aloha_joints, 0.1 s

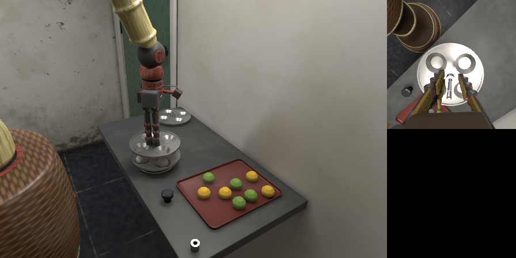R joints -2 11 39 104 0 26 -128, 496 19 872, 0 0 -100, 75 66 0, 34. Torso joints 244. Base. Camera 87 -620 1323, 59 64 -49, 75 -66 4
[-0.042, 0.200, 0.679, 1.809, -0.006, 0.451, -2.243, 0.26, 0.244, 0.000, 0.000, 0.000]

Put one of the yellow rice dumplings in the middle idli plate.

[-0.037, 0.195, 0.674, 1.809, -0.006, 0.462, -2.212, 0.26, 0.244, 0.000, 0.000, 0.000]
